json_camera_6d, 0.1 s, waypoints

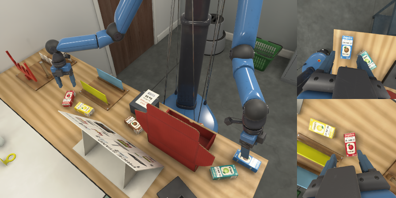R -458 -81 1160, 7 79 60, -100 7 3, 67. L 412 201 840, 22 74 64, -67 59 -45, 70. Base. Camera 905, -7 -65 -76
{"right": {"position": [-0.458, -0.081, 1.160], "rotation": [0.021, 0.603, -0.797, -0.997, 0.069, 0.026], "gripper": 0.067}, "left": {"position": [0.412, 0.201, 0.840], "rotation": [0.709, 0.327, -0.625, -0.669, 0.593, -0.448], "gripper": 0.070}, "base": [0.000, 0.000, 0.000]}

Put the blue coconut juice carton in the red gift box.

{"right": {"position": [-0.460, -0.076, 1.164], "rotation": [0.021, 0.603, -0.797, -0.997, 0.069, 0.027], "gripper": 0.067}, "left": {"position": [0.413, 0.206, 0.843], "rotation": [0.700, 0.337, -0.630, -0.681, 0.583, -0.444], "gripper": 0.068}, "base": [0.001, 0.000, 0.001]}
